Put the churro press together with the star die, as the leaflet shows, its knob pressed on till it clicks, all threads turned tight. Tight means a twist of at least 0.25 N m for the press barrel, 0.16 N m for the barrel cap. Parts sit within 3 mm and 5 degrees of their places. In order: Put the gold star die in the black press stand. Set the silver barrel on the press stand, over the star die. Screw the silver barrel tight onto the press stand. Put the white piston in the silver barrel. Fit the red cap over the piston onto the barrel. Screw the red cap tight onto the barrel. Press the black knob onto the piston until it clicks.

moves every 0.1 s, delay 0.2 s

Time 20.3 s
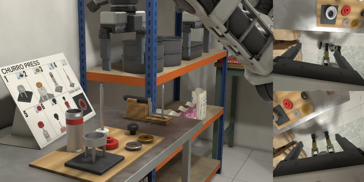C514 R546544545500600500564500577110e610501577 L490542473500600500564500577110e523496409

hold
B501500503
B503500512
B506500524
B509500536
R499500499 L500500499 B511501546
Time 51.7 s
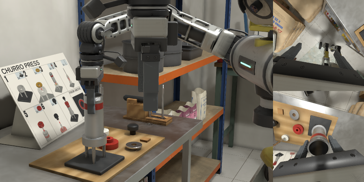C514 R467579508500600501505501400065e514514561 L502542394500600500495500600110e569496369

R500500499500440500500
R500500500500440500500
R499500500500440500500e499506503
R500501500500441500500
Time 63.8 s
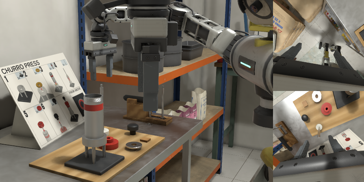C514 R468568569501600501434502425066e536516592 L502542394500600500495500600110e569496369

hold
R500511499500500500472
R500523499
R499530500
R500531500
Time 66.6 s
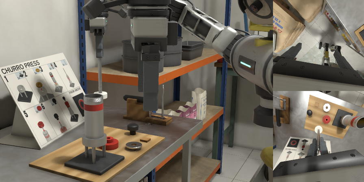C514 R468546555500600502506502400011e532509585 L502542394500600500495500600110e569496369

R499472445500468500500e486486464
R500473445499468500500e486487460
R500473444500468500500
R500477445500470501500
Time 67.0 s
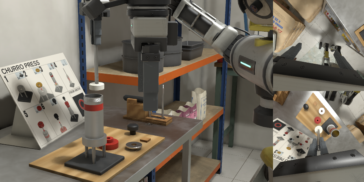C514 R467534531500600502552501415011e526502570 L502542394500600500495500600110e569496369

R500492455500478500500
R499506470500487500500
R499511485499494500500
R500509496
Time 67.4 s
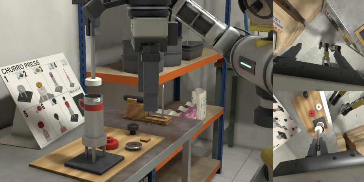C514 R467527510499600502580501441011e521498552 L502542394500600500495500600110e569496369

R500505500
R500503501
hold
hold
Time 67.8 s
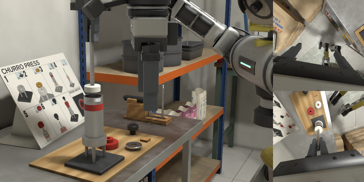C514 R467530508499600501582501443011e519500551 L502542394500600500495500600110e569496369

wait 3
R501502500
R502506499
R501512499
R500519500
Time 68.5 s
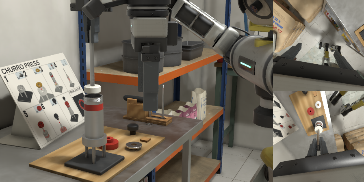C514 R467531508499600501582501443011e519500552 L502542394500600500495500600110e569496369

R500532501
R500543500
R500549500e495515513
R500549500
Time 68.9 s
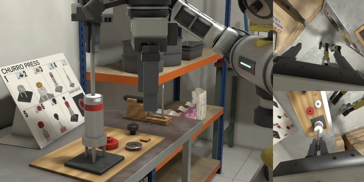C514 R468540508499600501582501443011e518503556 L502542394500600500495500600110e569496369

R500542500
R500532500
R500518500
R501508500
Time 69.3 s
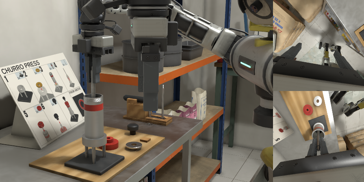C514 R468561508499600501582501443011e516510561 L502542394500600500495500600110e569496369

hold
hold
hold
R500499500500500500523
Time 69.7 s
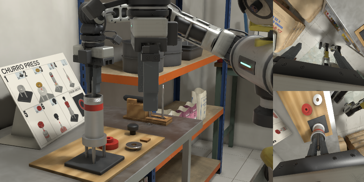C514 R468566508499600501582501443011e515512562 L502542394500600500495500600110e569496369

hold
hold
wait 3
R500483500500501500540
R499464501500503500540
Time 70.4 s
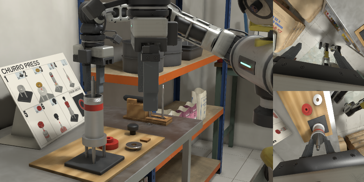C514 R468566508499600501582501443034e515512562 L502542394500600500495500600110e569496369

R497450505500504500534
R494447512501504500500
R487460529500505500500
R484477544500505500500
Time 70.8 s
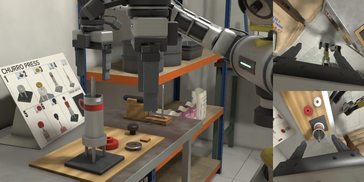C514 R467552509499600501580501440086e517508560 L502542394500600500495500600110e569496369

R496491553500505500500e513498527
R514500553500505500500e521499542
R528514543500505500500
R532530531501505500500
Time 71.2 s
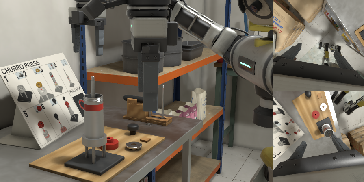C514 R464540528499600501575501434086e524505570 L501542394500600500495500600110e569496369

R522546517501505500500
R509556507500505500500
R502562502500505499500
R501563500500505499500e496520507
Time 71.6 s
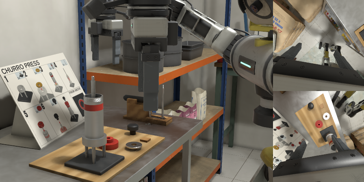C514 R474552540498600501570502429086e530510584 L502542394500600500495500600110e569496369

R501562500500505500500e495519504
R500561500500505500500e495519503
R500561500500505500500
R500558500500505500500
